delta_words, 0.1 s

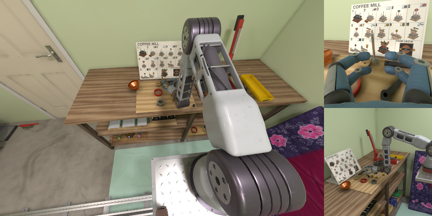R 49 574 670, -32 13 94, 95 1 32, 29, tips 19 -23 131, 18 23 131, -18 22 131, -18 -23 131. Base. Head -6 54. Camera 672, 0 81 58, 100 0 0

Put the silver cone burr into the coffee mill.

R left 22 away 34 tipaway 4 ccw 1 tipleft 1 open 1t500500500i500499500m500500500r500500500 B500500500 E500500
